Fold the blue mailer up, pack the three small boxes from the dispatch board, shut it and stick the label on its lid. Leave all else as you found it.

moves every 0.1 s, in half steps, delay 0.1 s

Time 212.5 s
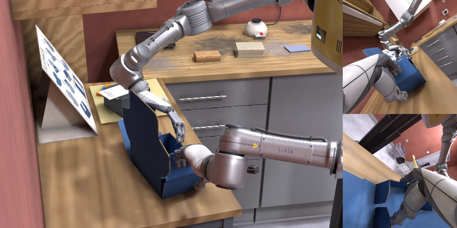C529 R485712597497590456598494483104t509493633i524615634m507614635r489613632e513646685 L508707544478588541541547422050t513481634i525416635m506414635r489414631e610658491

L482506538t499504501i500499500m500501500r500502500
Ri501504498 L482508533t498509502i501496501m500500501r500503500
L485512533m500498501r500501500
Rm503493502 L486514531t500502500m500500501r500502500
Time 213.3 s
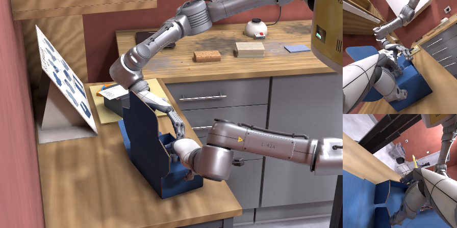C529 R485712597498590456598494483104t509493633i525615634m507613635r489613632e513646685 L501712557479589541541546422045t514479634i525418636m506418635r489418631e602662496

Ri500502499 L491510504479500489500t500493499r500506500
Ri500499500m503492502 L492508502477500488500t500493499i500504499m500503499
Ri500499500 L493512505475500487500t500494499e461464501
Ri500499500 L494516503475500487500t500495499m500502500r500501500e461466504
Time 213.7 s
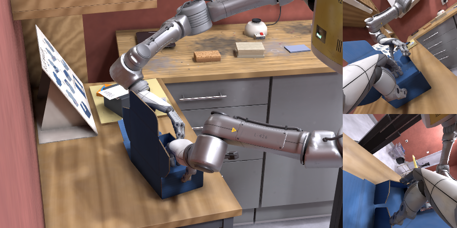C529 R485712597498590456598494483103t509493633i525612635m507612635r489613632e513646685 L500715557486595527544530416039t514476634i525422635m506420634r489424631e596655496

Rm503494502 L495516502476500489500t500495499
L497514501480500491500t500495499i499501500m500502500r500501500
Ri500502499 L500512500482500490500t499496499i499502500r500501500
Rm503495502 L500510500484500491500t499496500
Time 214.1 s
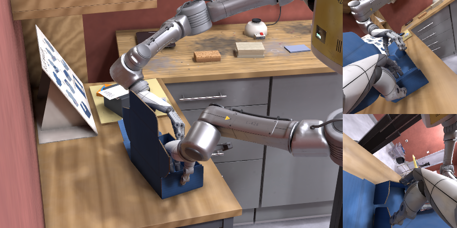C529 R485712597497590456598494482101t509494633i525611635m506611635r489613632e513646685 L500718556495599510546511412033t515473633i524424634m506423634r489425631e590650497

Rm504496502 L501508498486500492500t499497500i500503500m500501500r500501500
L501506498487500495500t499498500r500502500
Ri501503499 Lt498497500m500502500
L500502500496500498500t500497499r500502500
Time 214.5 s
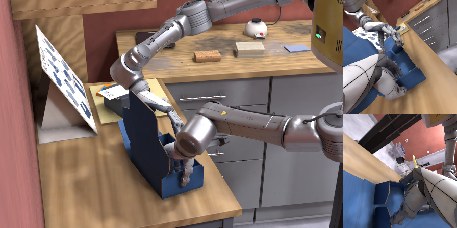C529 R485712597497590456598494482101t509494633i525611635m506611635r489613632e513646685 L500720556499600501547502411030t515471633i524426635m506424634r489427631e588649498

Rm505497503 Li500502500
Ri500503499 Lt500497499m500501500r500502500
Rm505497502 Lt500496500i500503500m500502500
Lt500495500
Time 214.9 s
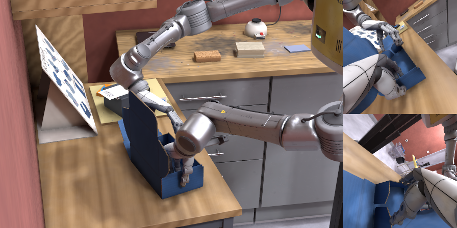C529 R485712597498590456598494482104t509494633i525614634m506613636r489613632e513646685 L500720556500600501547501411027t515470633i525427635m506425634r489428632e587648498

Ri499500500 Lt500493499i500504499m500502500r500502500
Ri499498501 Lt500492498i500505499m500503500r500502500
Lt500491498i499506499r500503500
Lt500490497i499506499m500503499
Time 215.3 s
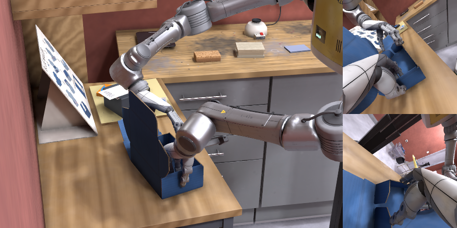C529 R485712597498590456598494482104t509493633i525614634m507614635r489613632e513646685 L500720555500600501547501411023t516468633i525429634m506428635r489430632e587648498

Ri500498501m504494502 Lt500489497i499506499m500503499
Ri500497501 Lt500487497i500506499r500504499
Rm504494501 Lt500486496i500507498m500503499
Lt500485496i499508498m500503500
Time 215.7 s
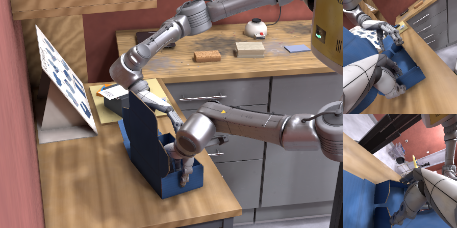C529 R485712597498590456598494482103t509493633i525613635m507613635r489613632e513646685 L500720555500600501547501411021t516467633i525430635m506429634r489431632e587648498

Ri499498501 Lt500483495i499509497m500504499
Lt501482495r500503499
Lt501481494i499509497m500504499r500503499
Lt501480493i499510497m500504499
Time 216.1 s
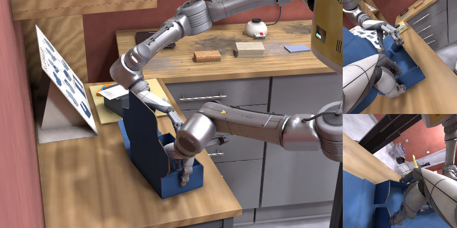C529 R485712597497590456598494482104t509493633i525613635m507613635r489613632e513646685 L500720555500600501547501411019t516466633i524432634m506431634r489432631e587648498

Ri499497501m503494503 Lt501479493r500503499
Lt501478492i499511497m500505498
Lt501477492r500503499
L501500503502500501500t501476491i499512496
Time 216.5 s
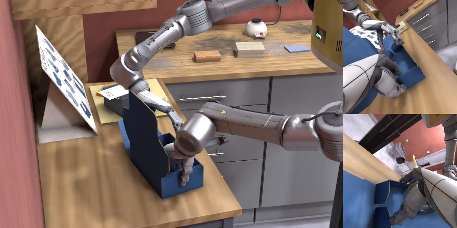C529 R485712597497590456598494483104t509493633i525613635m507613635r489613632e513646685 L500720555500600501547501411017t516466633i525432634m507432634r489433631e587648498

L502500501504502502500t501475491r500503499
Ri499496501 L503500499504504502500t501474490i498513496m499505499
L503500499504506502500t501473489r500504499
Ri498496501 L502500496505506503500t501472489i498516495m500507498
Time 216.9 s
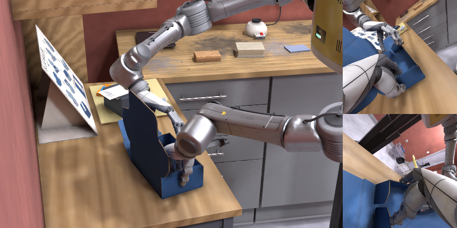C529 R485712597498590456598494483103t509493633i525613635m507613635r489613632e513646685 L500720555498600503545503411016t516464633i524432635m506432634r489433631e588649497

L502502496506504501500t501472489i499518494m500508497
Lt501471488i498519493m500509497r500504499
L500500500502502501500t501471487i498520492m500510496r500505498
Rm503493502 Lt501472487
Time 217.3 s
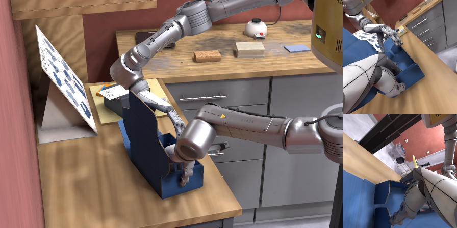C529 R485712597498590456598494483103t509493633i524613635m506613635r489613632e513646685 L501720554498600506542506410013t517462633i524432635m506432635r489434631e589650497

Lt501472488i498520492
Ri499496501 L502500501504500502500t500472488r500504499
L504498497513500505500t500472488
L503498495520500509500t500472487
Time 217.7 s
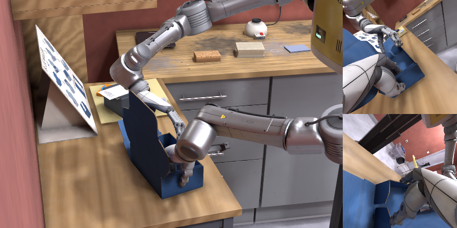C529 R485712597498590456598494483103t509493633i524613634m506613635r489613632e513646685 L501720554495599510542511410012t517461633i525433635m507433635r489434631e591651497

Ri500495501m504493502 L503500495524500511500t500472488
L503498495524500511500t500473488
L502498496524500511500t500473488r500505498
Ri499494502 L501498498518500510500t499474488
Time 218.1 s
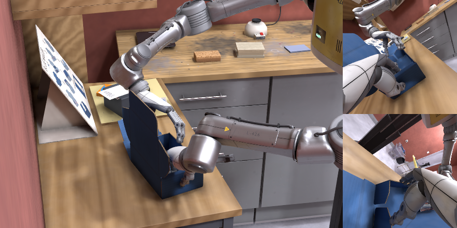C529 R485712597498590456598494483103t509493633i525612634m507613635r489613632e513646685 L501720554488595527540530413011t517461632i525433635m507433635r489434631e596657497

Ri499492502 Lt499473488
Ri499491502 Lt499473488
Ri499491502 Lt499474488
Ri498489503 Lt499474488
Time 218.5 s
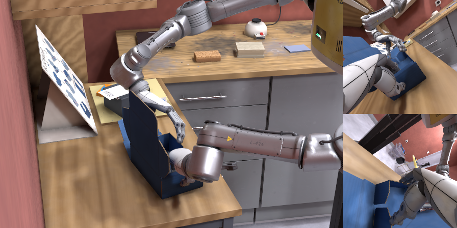C529 R485712597498590456598494483102t509493633i525611635m507612635r489613632e513646685 L501720554486594530539533414011t517460632i525433635m507433635r489434631e597659497

Ri498488503 Lt499474488
Ri498487503m503495502 Lt499474488
Lt498474488
Lt498474489
Lt498474489
Rm504496503 Lt498474489
Lt498474488
Lt498474488i497519492
L499498502t498474488
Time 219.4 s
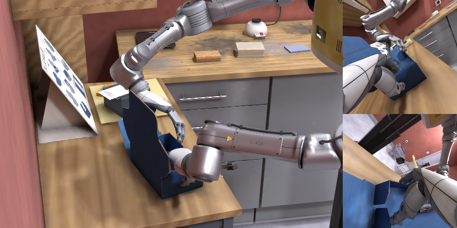C529 R486712597498590456598494483101t509493633i525610635m506611636r489613632e513646685 L501720554486594530539533414011t517461632i524433635m507434635r489434631e597659497

Rm504497502 Lt497474489
Rm504497501 Lt497474489
Lt497474489
Rm504498501 Lt497474488
Lt497474488r500504499
Lt497474488i498519492
Lt497474488
Rm504499501 Lt496474489r500505498
Lt496474489
Lt496474489
Lt496474488
Ri497488503m504500502 L499498502t496474488
L499498502501500498500t496474488
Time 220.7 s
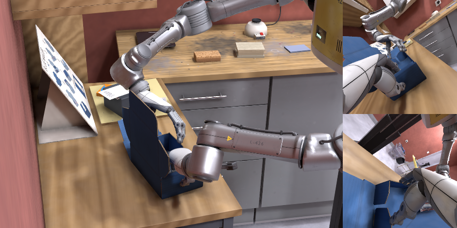C529 R485712597498590456598494483101t509494633i525611635m506612635r489613632e513646685 L501720554486594530539533414011t517461632i525434635m507434634r489434631e597659497

L497498505489500494500t495474489
L498498508476500489500t495474489e468460496
Rm505500501 L497500510469500486500t495474489r501503499
L495502509467500485500t495474488m499507497
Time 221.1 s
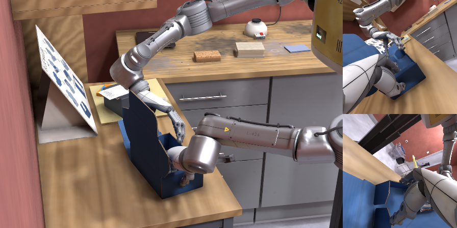C529 R485712597498590456598494483101t509494633i524611635m506612636r489613632e513647685 L501720554494599513541514410010t517462633i524436634m507436633r489436630e592652497

Ri498488502 L496502507478500490500t495473488i498517493
Lt495473488i498516494m499505498r500501500
Rm505501500 L499500502498500499500t495472488
Lt495472488i498515494
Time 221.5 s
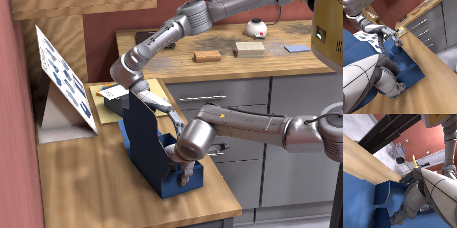C529 R486712597498590456598494483101t509494633i525611635m506612635r489613632e513647685 L501720554497600506542507409009t517462633i524436634m506436633r490437630e588649497

L500502500507500504500t495470487i498517493m500506498
Ri498487503 L501500498516500509500t495470487
Rm505501502 L502500496522500510500t495470487
L502500496522500510500t495471487m500506498
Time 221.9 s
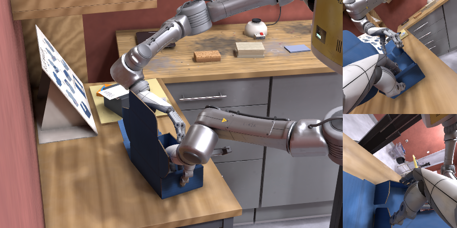C529 R485712597497590456598494482101t509494633i525611635m506612635r489613632e513646685 L501720554493598516541518411009t517461633i525436634m506436634r490436631e592652496

Ri498487503m505502502 L502500496522500510500t494471487r500502500
L501498498522500510500t494472487
L500498500516500509500t494472488r500503499
Rm505502501 Lt494472488r500504499
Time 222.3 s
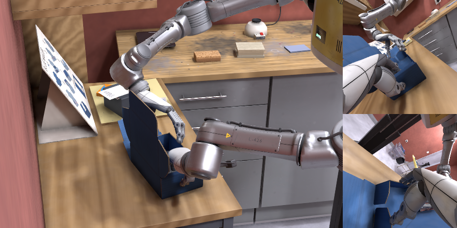C529 R485712597498590456598494482101t509494633i525611635m506612636r489613632e513646685 L501720554486594530540533414009t517461632i525436634m507436635r490436632e597658497

Lt494473487m500508496
Lt494473488
Lt493473488r500505498
Lt493473488
Lt493473488
Rm505503500 Lt493473488
Lt493473488
Lt493473488
Lt493473488
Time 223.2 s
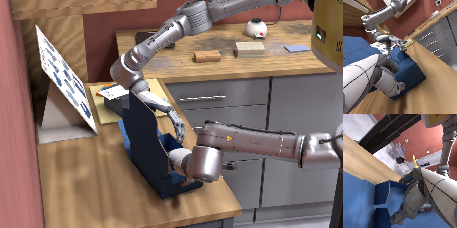C529 R485712597497590456598494482101t509494633i525611635m506612635r489613632e513646685 L501720554486594530539533414008t517460632i525436634m507436635r490436632e597658497

Lt493473488
Lt493473488
Rm506503501 Lt492473488i497518492
Lt492473488
Lt492473488
Lt492473488
Lt492473488
L499498506491500495500t492473488
Rm506504501 L498498508481500490500t492473488e471464498
L497498510474500486500t492473488
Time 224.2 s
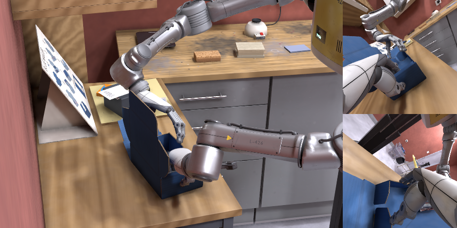C529 R485712597497590456598494482101t509494633i525611635m507612635r489613632e513646685 L501720554488596526540528413008t517460632i525436634m507436634r490436631e594655496

L497500510471500487500t492473488m499507497r500503499
Rm505504501 L499500506485500494500t492473488
L499500502505500503500t492472488m499505498
L501500498517500507500t492472487
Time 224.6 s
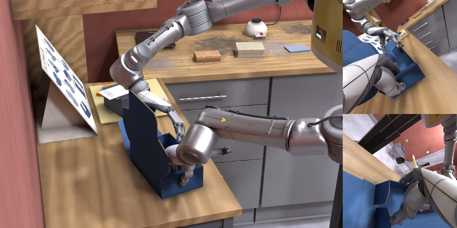C529 R485712597498590456598494482101t509494633i525611635m507612636r489613632e513646685 L501720554494599513541514410008t517461633i525438634m507437634r490438631e591651496

L501498498519500508500t491472487i498516494
Rm505504500 L501498498520500509500t491472487
L501498498519500510500t491472487i497516493
L500498500514500508500t491473487m500506497
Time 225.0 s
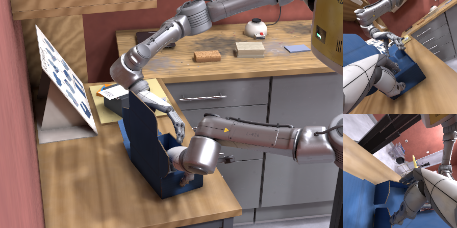C529 R485712597498590456598494482102t509494633i525611635m507613635r489613632e513646685 L501720554487595528540531414007t517460632i525437635m506437634r490437631e596656496

Lt491473488i497517492r500504499
Lt491473488
Lt491473488
Ri497487503 Lt491473488
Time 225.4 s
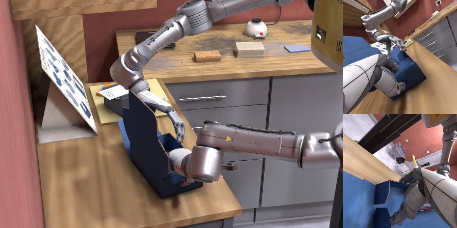C529 R485712597497590456598494482102t509494633i525611635m507613635r489613632e513646685 L501720554486594530540534414007t517460632i525437635m507437634r490437632e597658497

L500498504496500498500t491473488
Rm505505501 L499500506488500493500t491473488
L498504508480500491500t491473488
Rm505505500 L498508508476500489500t491473488e467466502
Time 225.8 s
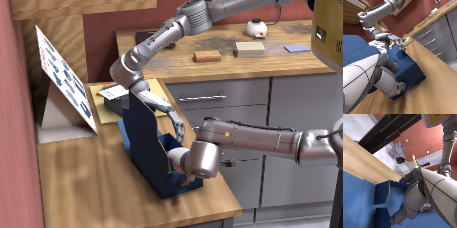C529 R485712597498590456598494482101t509494633i525611635m506612636r489613632e513646685 L501720554489597522541525412007t517460632i525437634m506437634r490438631e594654496

L498512508474500488500t491473489
L496514507474500486500t491473488m500505498
L498518508474500486500t491473488
L498522508473500487500t491473488m500503499
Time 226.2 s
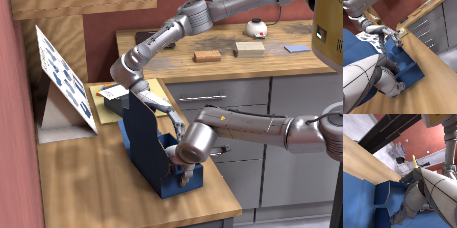C529 R485712597497590456598494482101t509494633i524611635m506612635r489613632e513646685 L500721554499600502542502409004t517460632i525440633m507439633r490440631e587647498

Rm506506500 L499524506476500489500t503471487i498513495m499504498r499504499
Lt503471487
L499518502495500497500t503471487i498511496
Lt503471487r500501500
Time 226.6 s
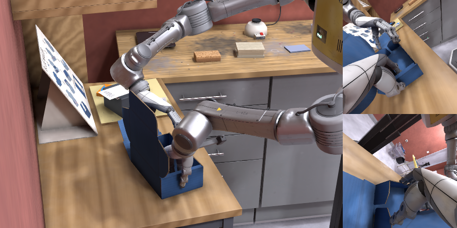C529 R485712597497590456598494482101t509494633i524611635m506612635r489613632e513647685 L500721554502600494542493410003t517460632i525441633m506440632r489441630e583645499

Lt503471487
Lt503471487r500500499
Ri498487503 Lt503471487r500500499
Rm506507500 Lt503471487r500501499
Lt503471487r500502499
Lt503471487
Rm507507500 Lt503471487
Lt503471487
Lt503471487
Lt503471487
Lt503471487
Lt503471487
Lt503471487
Lt503471487
Rm507507500 Lt503471487
Lt503471487
Lt503471487
Lt503471487
Lt503471487
Lt503471487
Lt503471487
Lt503471487
Lt503471487
Rm506506499 Lt503471487
Lt503471487
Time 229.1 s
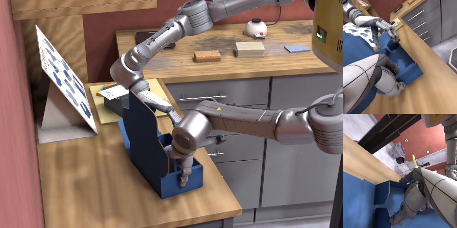C529 R485712597497590456598494482102t509494633i524609636m508615635r489613632e513647685 L500721554502600493542493410003t517459632i524440633m506440632r489440630e583645499

Lt503471487
Rt500499501i500494501m498498501 L502516501t503472487i498513495
Rt499497501i500499500m495495501 Lt503473487
Rt499497500i500501500m495495501 Lt503473487
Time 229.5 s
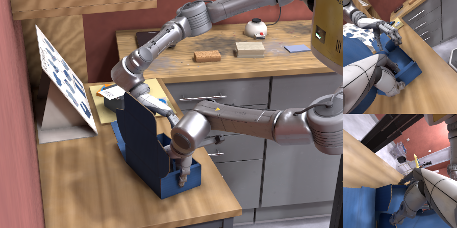C529 R485715597495590458598497482100t509491633i524601638m508615636r489613632e513647685 L500721554502600494542493410003t517458632i524438633m506440632r489441630e583645499

R502496501i500502499 Lt503473487
R502484501t500499500i500503499m499498500 Lt503473488
R501474503i501508498 Lt503473487
R501470503i501512497 Lt503473487
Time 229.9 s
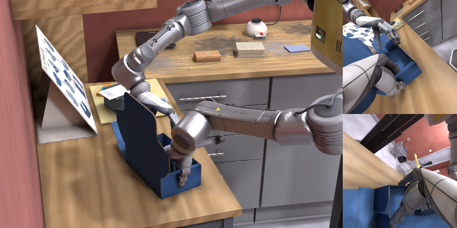C529 R485712597494590458598498482101t509490633i524602638m507613636r489613632e513646686 L500721554502600494542493410003t517458632i524438633m506440632r489441630e583645499

R505470503503504499500i501511497 Lt503473487
R509470505506514497500i501505499e495480518 Lt503473487
R515472506510524494500e495476527 Lt503473487
R517474507512530495500 Lt503473487
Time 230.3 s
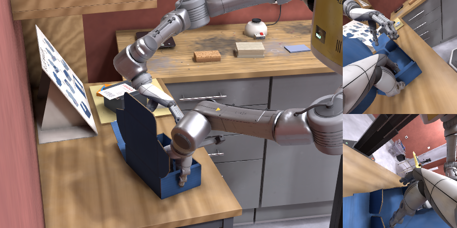C529 R487705598491593464595497469104t509490633i525613635m507613636r489613632e512641691 L500721554502600494542493410003t517458632i524438633m506439632r489441630e583645499

R518478505513532493500t500501501i500498501m500498500r500499500 Lt503473487
R516482504509534491500 Lt503473487
R513488500506534489500t500503501i500496501m500498500r500498500 Lt503473487
R510492499501534489500t500502501i500499501m499500500r500497500 Lt503473487
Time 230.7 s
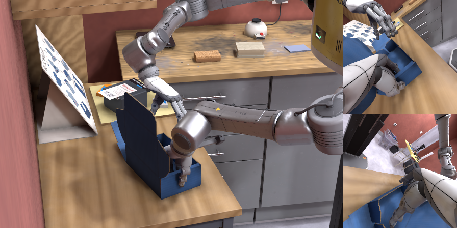C529 R490701598489596473585495448102t509492633i525610636m507611635r489612632e511638698 L500721554502600494542493410003t517458632i524438633m506439632r489441630e583645499

R507494499499534488500t500509502i499495501m500498500r500496500 Lt503473487
R509494500499534488500t500499500i500499500r500499500e502496522 Lt503473487
R508494498501532489500t500500499i500499499m500495500r500497500e501490519 Lt503473487
R509492496501532489500t500501499i501504498m500495500r500496500 Lt503473487
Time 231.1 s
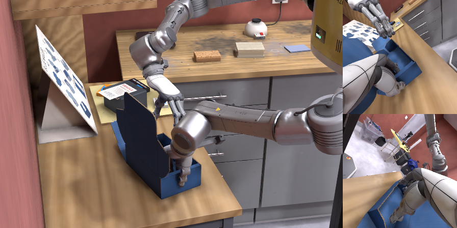C529 R492700598491597477566488426094t509495634i524603637m506607635r489607632e512637704 L500721554502600494542493410003t517458632i524438633m506439632r489441630e583645499

R508494498499534488500i500502498m500495500 Lt503473487
R510494499499534488500t501504500i500499498m500496500r500497500 Lt503473487
R508494498501534489500t500508501i500504499r500498500 Lt503473487
R508494498501534489500t500499500i500509498m500500499r500501500 Lt503473487
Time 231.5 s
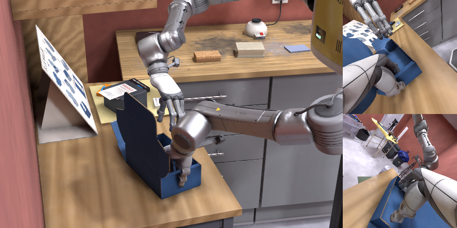C529 R494699597494598480543485411086t511502634i525605637m506602635r489604632e513635708 L500721554502600494542493410003t517458632i524438633m506439632r489441630e583645499

R508496498501534489500t500501500i500505499m500497500r500498500e500480513 Lt503473487
R508496498501534489500t500501499i500497499m500496500r500496500 Lt503473487
R509494496499534490500i500492499m500495500 Lt503473487
R516500495494536494500t501503500m500496500r500496500 Lt503473487
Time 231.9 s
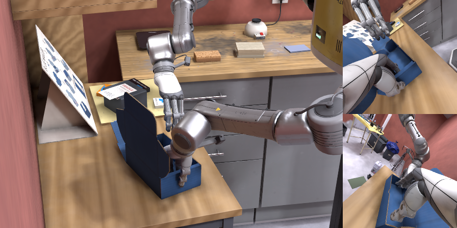C529 R496698596496598481517482403081t511503634i524601636m506598635r489600632e513631711 L500721554502600494542493410003t517458632i524438634m506439632r489441630e583645499

R526504494491536500500t501505500i500494499m500495500r500496500 Lt503473487
R531504489488534501500t501505500i500495500r500496500 Lt503473487
R529504488487536502500t501504500i500494500m500495500r500495500 Lt503473487
R526506487487536502500t501504500i500494500r500495500 Lt503473487
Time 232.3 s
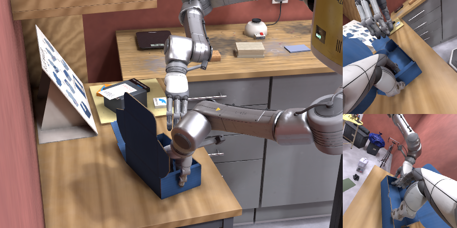C529 R501698594491597476495476403071t512507634i524595635m506593635r489595632e518647717 L500721554502600494542493410003t517458632i524438633m506439632r489441630e583645499

R523506487487538502500t501505500i500495500m500495500r500495500 Lt503473487
R524506486487538502500t501505500i500495500m500497500r500496500 Lt503473487
R522504485487538502500t500509500i500495500m500497500r500495500 Lt503473487
R520504484490536501500t500499500i500499500m500499500r500499500 Lt503473487
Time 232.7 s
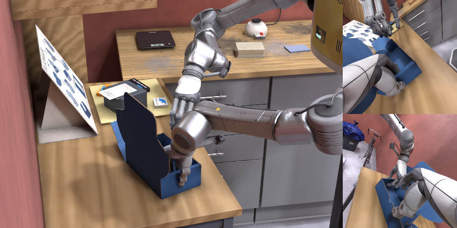C529 R505699591483594471469467411058t513514634i524588635m506589635r489589632e530670715 L500721554502600494542493410003t517458632i524438633m506439632r489441630e583645499

R520506484490536501500t500501500i500498500m500497500r500498500 Lt503473487
R518506483489538503500i501500500m500499500r500496500 Lt503473487
R517504482489538503500t501510500i500495500m500498500r500494500 Lt503473487
R517506482490538501500t500501500i500498500m500498500r500499500 Lt503473487
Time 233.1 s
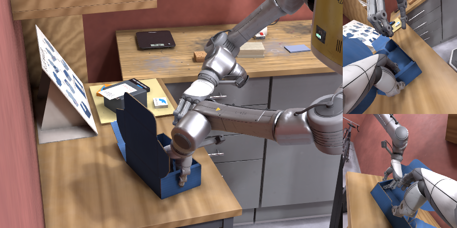C529 R510699586473591469444459428051t513519634i525585635m506586635r489584632e543688706 L500721554502600494542493410003t517458632i524438634m506439632r489441630e583645499

R518510476493536501500t500502500i500496500m500495500r500498500 Lt503473487
R523516453495532502500t500502500i500498500m500499500r500497500 Lt503473487
R526522435499526502500t501513498i500493499m500498499r500497500 Lt503473487
R525528429502520501500t500501500i500499500m500498500e535522410 Lt503473487
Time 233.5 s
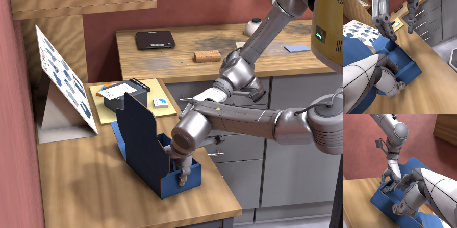C529 R514702577467590471431456442044t514522634i525582635m506583635r489582632e555699689 L500721554502600494542493410003t517458632i524438634m506439632r489441630e583645499

R519534440502514501500t500502500i500498500m500498500e526512430 Lt503473487
R508538468t499495501i500501501e518510467 Lt503473488
R500536491e512508495 Lt503473488
R496520503e505504503 Lt503473487
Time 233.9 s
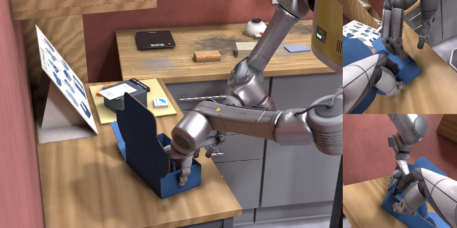C529 R516709569465590474428456446043t514521634i525581636m506582635r489582632e559701680 L500721554502600494542493410003t517458632i524438634m506439632r489441630e583645499

Re499500502 Lt503473487
Lt503473487
Lt503473487
Lt503473487
Lt503473487
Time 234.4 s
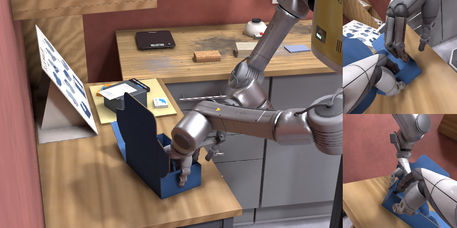C529 R516710569465590474428456446044t514521634i525581636m506582635r489582632e559701680 L500721554502600494542493410003t517458632i524438634m506439632r489441630e583645499

Lt503473487
Lt503473487
R497500501 Lt503473487
Lt503473487
Lt503473487
R502498501 Lt503473487
R502502501 Lt503473487
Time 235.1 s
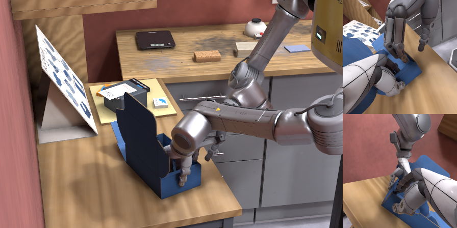C529 R515710569465590474428456446044t514521634i525581636m506582635r489582632e559701680 L500721554502600494542493410003t517458632i524438634m506439632r489441630e583645499

R502508501 Lt503473487
R500512500 Lt503473487
R500512500 Lt503473487
R501510503 Lt503473487
